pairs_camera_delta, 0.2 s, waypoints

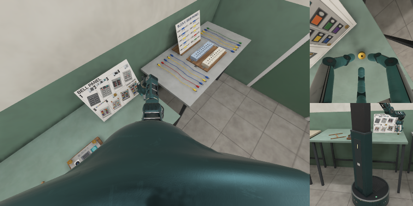R -85 -60 940, 0 47 88, 92 35 -19, 38, tips 0 -28 152, 24 14 153, -24 14 152. Base. Head -7 62. Camera 1707, 0 -47 -88

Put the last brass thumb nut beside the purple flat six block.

position x=+2 y=+5 z=+9 rotation rx=+0.0 ry=+0.4 rz=+0.7 thumb thumb_x=+0 thumb_y=+0 thumb_z=+0 index index_x=-1 index_y=-1 index_z=-1 middle middle_x=+0 middle_y=+0 middle_z=+0 | base forward=+0 left=+0 turn_left=+0.0
